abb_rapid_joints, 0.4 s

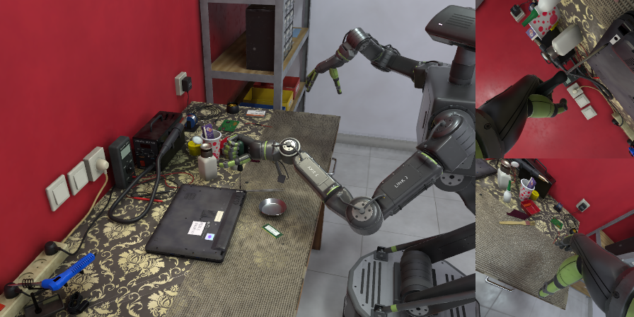R joints 79 56 -51 125 68 -101 58, 439 -226 219, 0 0 -100, 100 0 0, 96, tips 15 -12 123, 21 106 124, 4 106 125, -13 107 122, -28 104 102. L joints 46 34 -42 93 -10 -46 -32, 695 270 165, 77 64 -6, -63 77 6, 0, tips 34 -44 120, 20 -41 64, 5 -40 64, -10 -37 60, -23 -37 55. Torso joints 291. Camera 285 1382 880, 26 -82 -52, -96 -29 -2
T_ROB_R: MoveAbsJ [78.8,56.5,-50.5,125.3,68.0,-101.1,57.7], vmax, fine, tool0;
T_ROB_R: g_MoveTo 96.0;
T_ROB_R: Set_thumb [15.0,-12.0,123.1];
T_ROB_R: Set_index [21.1,105.7,124.2];
T_ROB_R: Set_middle [4.0,106.3,125.3];
T_ROB_R: Set_ring [-12.5,106.7,121.6];
T_ROB_R: Set_little [-28.1,104.4,102.2];
T_ROB_L: MoveAbsJ [46.3,34.0,-42.0,92.8,-9.9,-45.7,-31.7], vmax, fine, tool0;
T_ROB_L: g_MoveTo 0.0;
T_ROB_L: Set_thumb [34.4,-43.9,119.6];
T_ROB_L: Set_index [20.4,-41.5,63.9];
T_ROB_L: Set_middle [5.0,-39.9,63.9];
T_ROB_L: Set_ring [-9.9,-36.6,59.7];
T_ROB_L: Set_little [-22.6,-36.8,54.6];
Set_torso [290.9];

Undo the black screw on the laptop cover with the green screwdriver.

T_ROB_R: MoveAbsJ [79.0,56.4,-50.5,125.2,68.0,-101.2,57.7], vmax, fine, tool0;
T_ROB_L: MoveAbsJ [65.1,49.5,-69.7,84.6,25.9,-6.8,-41.5], vmax, fine, tool0;
T_ROB_L: Set_thumb [34.4,-44.5,119.5];
T_ROB_L: Set_index [20.6,-43.8,60.2];
T_ROB_L: Set_middle [4.9,-41.0,61.8];
T_ROB_L: Set_ring [-9.7,-39.3,55.3];
T_ROB_L: Set_little [-21.5,-38.3,51.4];
Set_torso [290.0];
